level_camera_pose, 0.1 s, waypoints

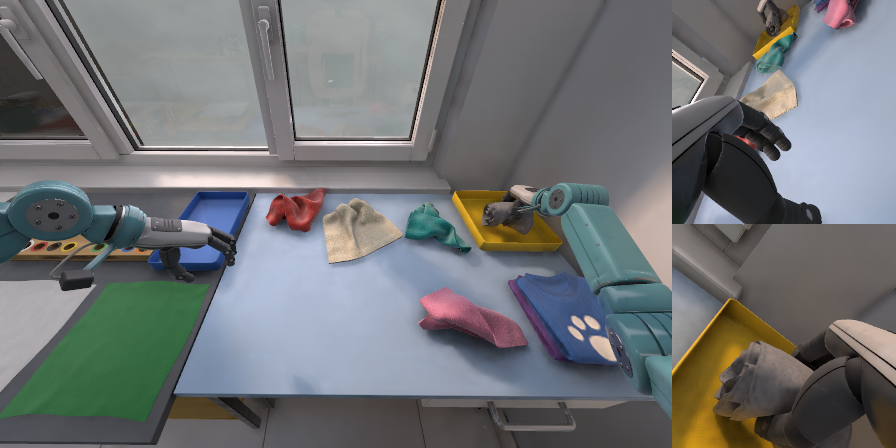R 482 454 526, 4 97 23, 20 -24 95, 25, tips 15 22 124, 21 62 126, 4 62 125. L -244 381 286, 7 100 5, -86 8 -50, 60, tips 15 -9 124, 21 -84 125, 4 -84 125. Base. Head 0 43. Camera 1219, 0 68 73, 100 0 0
R621614381504597523520476595025t500500500i500500500m500500500 L439595322507600505414508450060t500500500i500500500m500500500 B500500500 E500500

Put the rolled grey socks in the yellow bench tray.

R621617382504597523520476595023t500502500i500499499m500499499 L439595322507600505413508451060 E497500
